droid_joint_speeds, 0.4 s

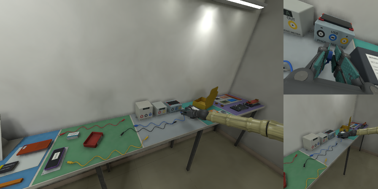R joints 114 76 47 93 57 8 40, 869 -612 72, 88 14 -45, 16 -99 0, 16. Torso joints 557. Camera 141 -21 638, 90 -18 -40, -20 -98 0

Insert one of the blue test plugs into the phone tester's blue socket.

[0.01, -0.05, -0.03, -0.04, 0.03, -0.03, -0.01, 1.00, 0.000]
